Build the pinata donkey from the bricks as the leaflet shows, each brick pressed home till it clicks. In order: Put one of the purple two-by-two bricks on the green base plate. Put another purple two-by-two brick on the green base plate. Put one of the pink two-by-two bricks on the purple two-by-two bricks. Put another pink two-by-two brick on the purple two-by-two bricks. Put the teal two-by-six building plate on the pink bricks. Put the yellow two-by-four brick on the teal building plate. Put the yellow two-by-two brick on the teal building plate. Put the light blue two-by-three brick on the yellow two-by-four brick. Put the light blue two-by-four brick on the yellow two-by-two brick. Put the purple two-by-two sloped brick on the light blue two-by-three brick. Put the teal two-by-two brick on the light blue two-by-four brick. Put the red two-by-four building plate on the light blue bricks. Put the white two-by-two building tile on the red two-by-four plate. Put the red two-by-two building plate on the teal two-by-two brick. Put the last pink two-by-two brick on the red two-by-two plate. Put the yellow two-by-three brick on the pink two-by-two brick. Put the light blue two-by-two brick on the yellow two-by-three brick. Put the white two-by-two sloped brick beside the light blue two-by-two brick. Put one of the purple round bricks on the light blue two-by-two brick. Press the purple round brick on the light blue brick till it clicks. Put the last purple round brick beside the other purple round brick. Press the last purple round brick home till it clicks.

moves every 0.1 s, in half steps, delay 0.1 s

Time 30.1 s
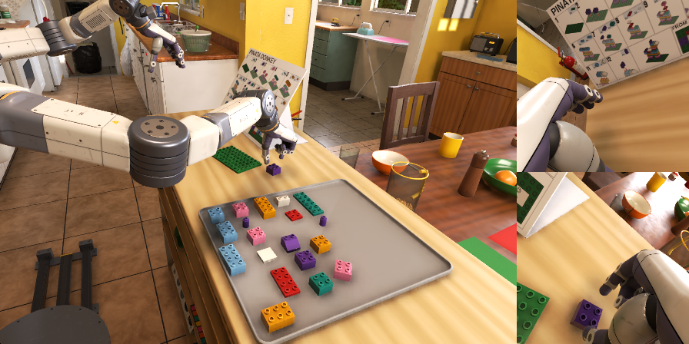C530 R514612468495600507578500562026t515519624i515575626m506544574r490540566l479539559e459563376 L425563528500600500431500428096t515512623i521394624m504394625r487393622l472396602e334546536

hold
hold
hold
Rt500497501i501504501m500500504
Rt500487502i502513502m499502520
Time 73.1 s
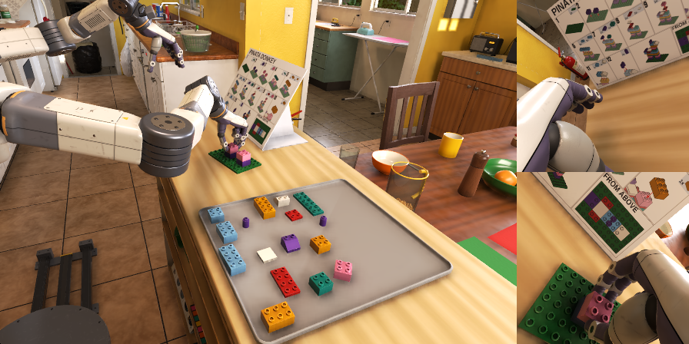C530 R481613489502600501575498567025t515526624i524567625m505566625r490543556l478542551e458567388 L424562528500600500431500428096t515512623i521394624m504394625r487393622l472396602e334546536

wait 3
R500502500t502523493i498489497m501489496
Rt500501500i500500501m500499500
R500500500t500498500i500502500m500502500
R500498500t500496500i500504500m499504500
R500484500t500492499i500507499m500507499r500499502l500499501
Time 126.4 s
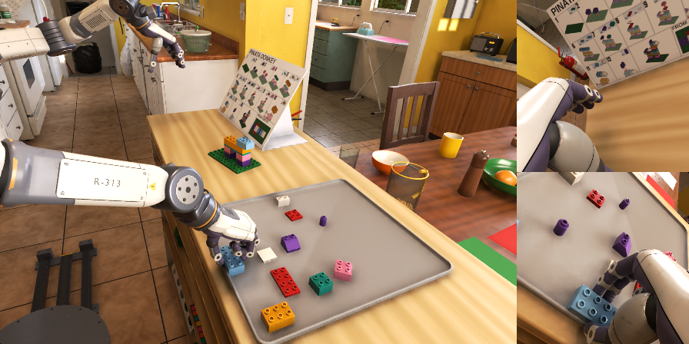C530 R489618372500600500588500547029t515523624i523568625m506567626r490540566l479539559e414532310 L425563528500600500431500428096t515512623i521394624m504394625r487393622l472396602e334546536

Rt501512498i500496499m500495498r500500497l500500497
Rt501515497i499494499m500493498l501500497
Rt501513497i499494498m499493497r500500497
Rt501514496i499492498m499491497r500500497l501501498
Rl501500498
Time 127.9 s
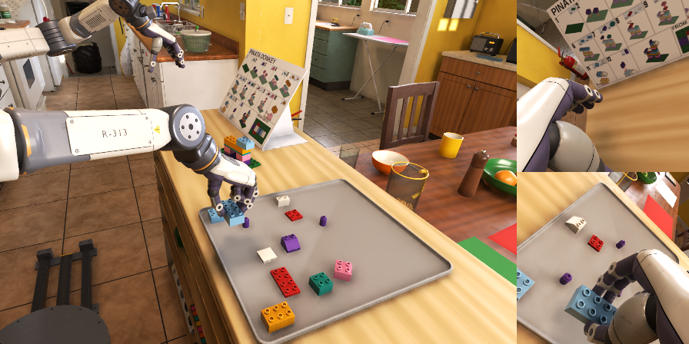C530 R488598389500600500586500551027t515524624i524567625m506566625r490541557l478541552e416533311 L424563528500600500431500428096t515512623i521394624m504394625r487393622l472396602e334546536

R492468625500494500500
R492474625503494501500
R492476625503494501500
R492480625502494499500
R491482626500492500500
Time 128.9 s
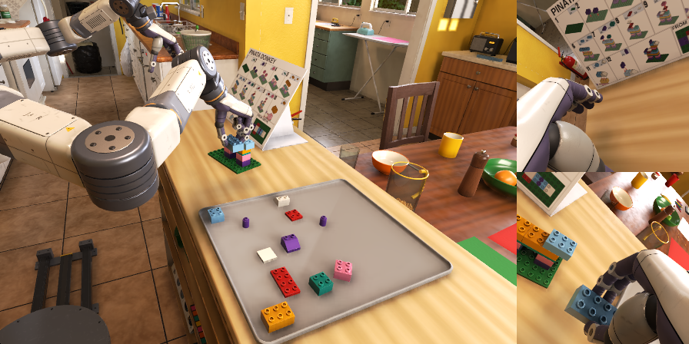C530 R485588448500600501581499559027t515525624i524567625m506566625r490542556l478542551e452556349 L425563528500600500431500428096t515512623i521394624m504394625r487393622l472396602e334546536

R492502628500494500500
R492508625500494500500
R490514622500494500500
R493526605502492499500
R495540578
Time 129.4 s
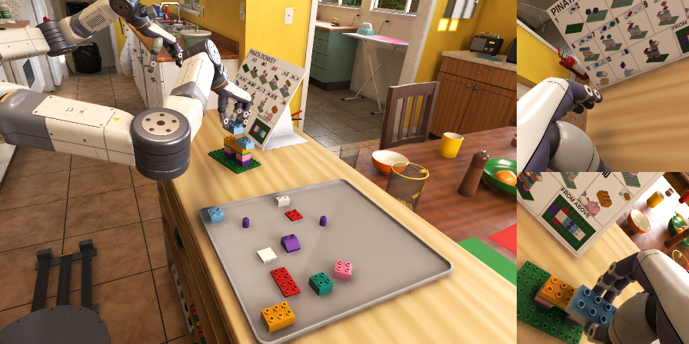C530 R483589478500600501577500564027t515525624i524567625m506566625r490542556l478542551e459562378 L425563528500600500431500428096t515512623i521394624m504394625r487393622l472396602e335546536

R498548544502496499500
R498546518t500515496i499493498m500493498r499501499
R501532504
R500518500
hold
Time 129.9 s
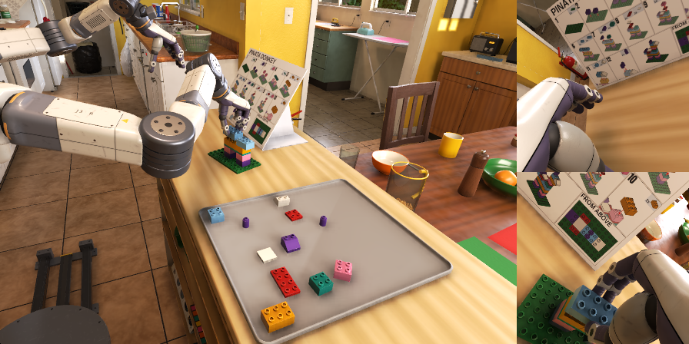C530 R482599486500600501575499566027t514525624i524567625m506566626r490543556l478542551e458566388 L425563528500600500431500428096t515512623i521394624m504394625r487393622l472396602e335546536

hold
hold
R503502498499498498500
R507504496496498498500
R507506496496498498500
R503506498
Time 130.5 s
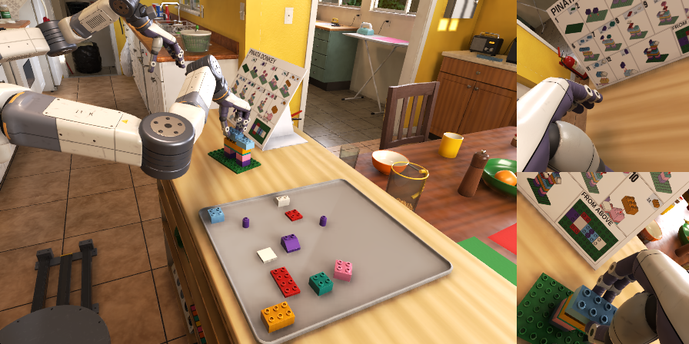C530 R483600486501600500575499566027t514525624i524567625m506566626r489543556l478542551e458567387 L425563528500600500431500428096t515512623i521394624m504394625r487393622l472396602e334546536

R502508499
R500508500
hold
hold
R503502501t502515497m500492497
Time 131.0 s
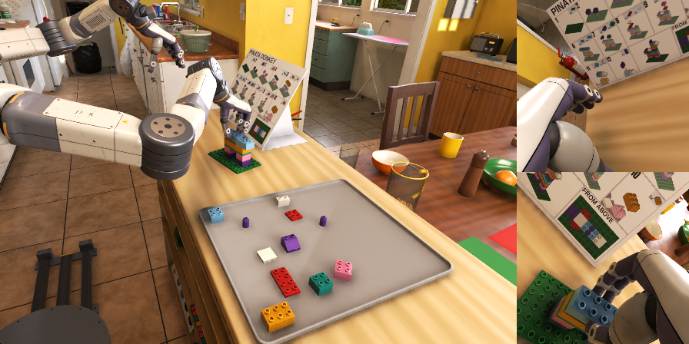C530 R483601486502600500575499567027t514525624i524567625m506566626r489543556l478542551e458567387 L424563528500600500431500428096t515512623i521394624m504394625r487393622l472396602e334546536

hold
R503502501502500499500
R501502502
R498502501
hold
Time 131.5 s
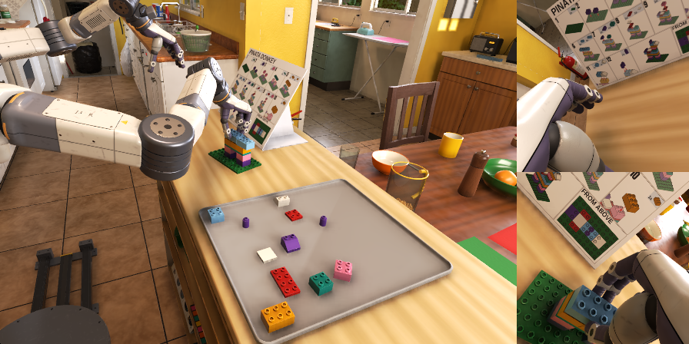C530 R483601486502600500575498566027t514525624i524567625m507566626r489543556l478542551e458567387 L424563528500600500431500428096t515512623i521394624m504394625r487393622l472396602e334546536

R497502499
R499502498
R501502497
R503502498
Rt503515496
R503502501
R501502502
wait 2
R500510500t503526492i498488497m499487495r500500501l501499501
R500518500t505539483i497481493m498480491
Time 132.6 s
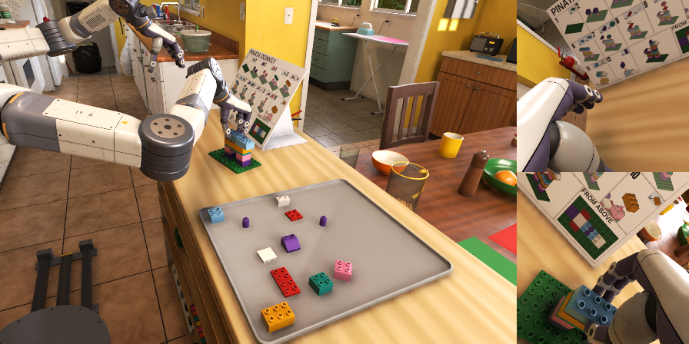C530 R483601486502600500575498567027t515525624i524567625m507566626r489543556l478542551e458567387 L424563528500600500431500428096t515512623i521394624m504394625r487393622l472396602e335546536

R500526500t506543480i497479492m498478490
R500532500498500501500i497478492e499504498
R503540501i498478492
R503546501t506542480m500477489r500501499l500501499
hold
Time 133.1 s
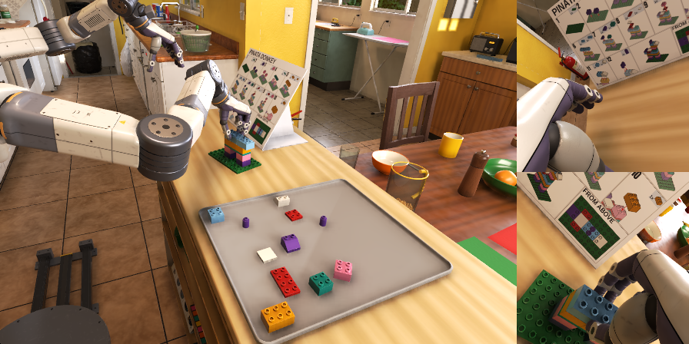C530 R483602486503600501574497567025t514526624i522566625m505566625r490543557l478541552e458567387 L424562528500600500431500428096t515512623i521394624m504394625r487393622l472396602e334546536

R502538499
R503522501
R501504502
R501502502
hold
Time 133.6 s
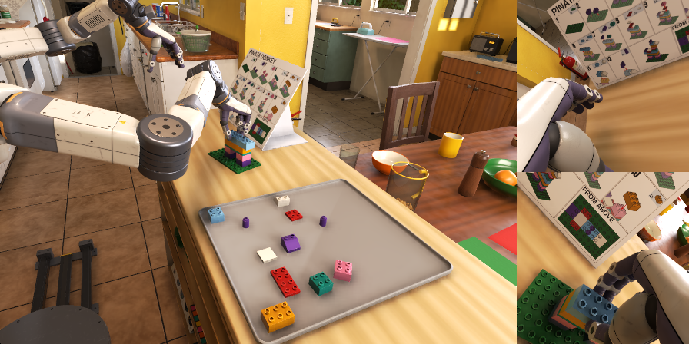C530 R483602486502600501575498566025t515526624i524566625m507565625r490543556l478542551e458567387 L424563528500600500431500428096t515512623i521394624m504394625r487393622l472396602e334546536

hold
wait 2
R500502500t502523493i499489497m498488496
R500500500t500501500i500500501m500499500
Rt500498500i500502500m500502500
R500496500t500496500i500504500m501504500
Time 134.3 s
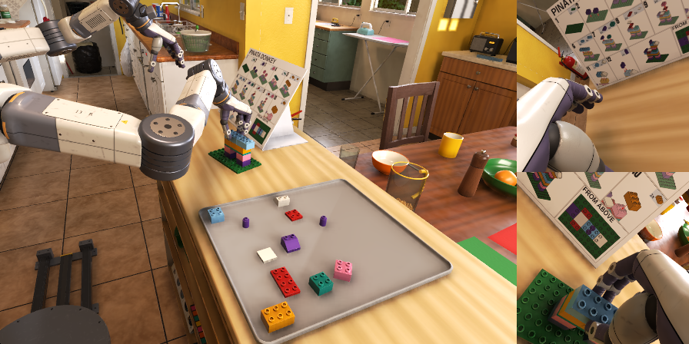C530 R483602486502600500575498567027t515525624i524567625m507566626r490543556l478542551e458567387 L424562528500600500431500428096t515512623i521394624m504394625r487393622l472396602e334546536

R500480500t500493499i500508499m500508499r500499502l500499501
R501460494t500494500i500509500m499508500r500498505l501497503
R510446472500504500500t500497500i500504500m499505500r500499504l501498506
R520444443500506500500t500501500m499501500r500498507l501499504
R533458413500510500500t500502500i500498500l500500502
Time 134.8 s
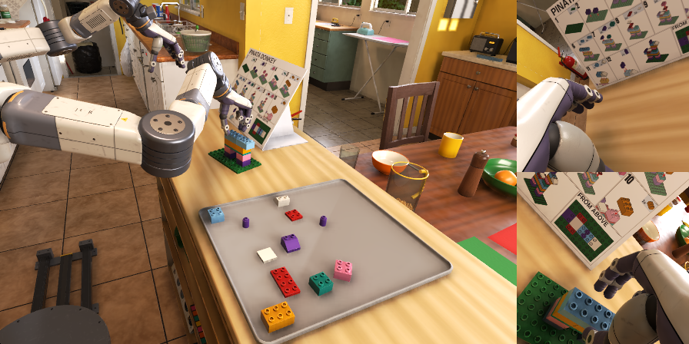C530 R484596484502600500575499566043t515517624i524576625m507575625r490542560l478540554e459565386 L425563528500600500431500428096t515512623i521394624m504394625r487393622l472396602e334546536

R540474394501510502500r500499504l500500502
R543488385501510502500r500500502e491480400
R542496383498510501500r500500502e485478399
R542500383498510501500l500500502e479478401
R541504386500510500500e473480402
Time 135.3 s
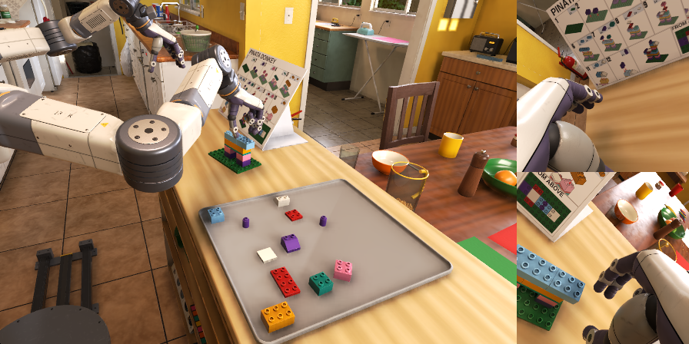C530 R493590460502600500580499560040t515519624i524574625m506575625r490540565l478540557e457560365 L425563528500600500431500428096t515512623i521394624m504394625r487393622l472396602e334546536

R543506385501508502500
R543510385500508500500l501500501
R543514385498510501500
R543518385498510501500l501499501
R541520386501510502500
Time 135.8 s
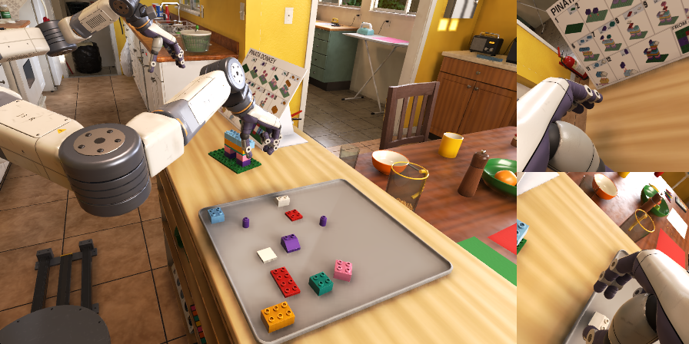C530 R503591433501600500584499554040t515519624i524574625m506575625r490540566l479540559e450555344 L425563528500600500431500428096t515512623i521394624m504394625r487393622l472396602e334546536

R543522385500508500500
R540526387500508500500
R541530386500510500500
R539538390500510500500
R539542397500510500500
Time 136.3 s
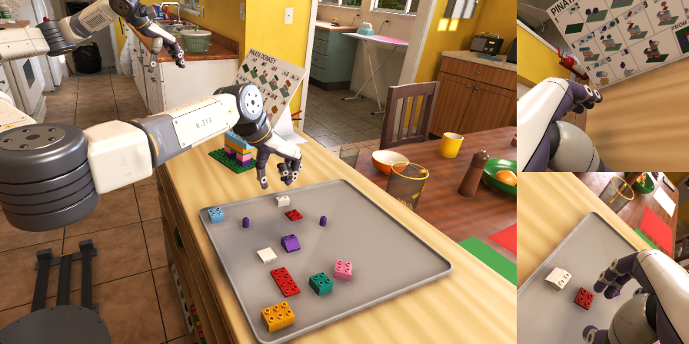C530 R512597406500600500588500548040t515519624i524574625m506575625r490540566l479539560e440548329 L424563528500600500431500428096t515512623i521394624m504394625r487393622l472396602e334546536

R532550411500508500500
R526552427500508500500
R517550453500506500500
R509542474
R505528489
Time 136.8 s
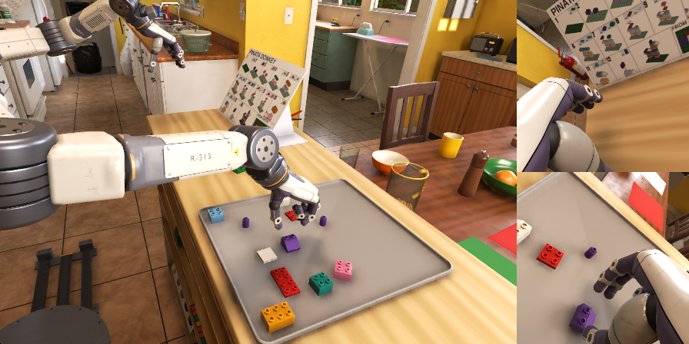C530 R520608387500600500591500541040t515519624i524574625m506575625r490540566l479539560e435544324 L425563528500600500431500428096t515512623i521394624m504394625r487393622l472396602e334546536

hold
hold
hold
R499520503
R499540503
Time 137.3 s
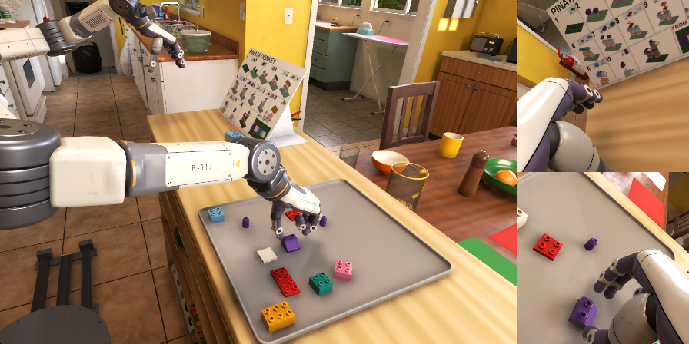C530 R520612385500600500591500541040t515519624i524574625m506575625r490540566l479539560e436545324 L424563528500600500431500428096t515512623i521394624m504394625r487393622l472396602e334546536

R498546501
R502532499
R499516498
R500506500
hold
